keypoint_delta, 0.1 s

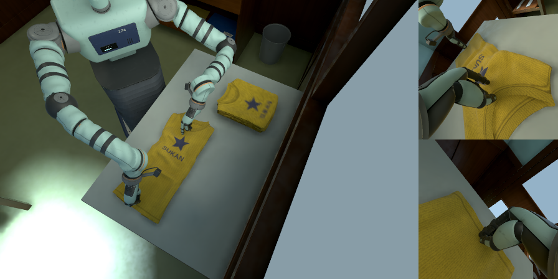R -262 886 164, 0 100 0, -35 0 -94, 0, tips 12 36 103, 19 42 105, 3 41 105. L -80 885 478, 1 100 1, 54 -1 84, 9, tips 14 -40 103, 17 -82 106, 3 -41 105. Base. Camera 912, 1 91 42, 100 -1 0

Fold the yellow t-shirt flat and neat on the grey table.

Rt500501499i500498500m500500500 L500500500502500504498500496t499503502i500501499m500500501
